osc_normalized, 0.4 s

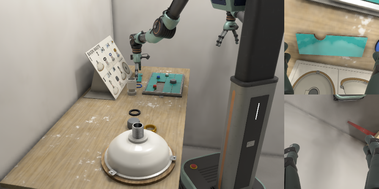R 432 -237 203, 0 0 -100, 0 100 0, 126, tips 0 -75 146, 12 74 147, -12 74 147. L 515 381 31, 0 -1 -100, -93 37 0, 126, tips 0 89 137, 12 -88 138, -12 -88 138. Base. Camera -1005 856 643, 86 -28 -43, -32 -95 -1

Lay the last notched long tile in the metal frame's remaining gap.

[0.000, 0.000, 0.000, 0.000, 0.000, 0.000, -1.00, 0.000, 0.000, 0.000, 0.000, 0.000, 0.000, 0.000, 0.000, 0.000, 0.006, -0.002, -0.107, 0.000, 0.000, 0.000, -1.00, 0.000, 0.000, 0.000, 0.000, 0.000, 0.000, 0.000, 0.000, 0.000, 0.000, 0.000, 0.000]
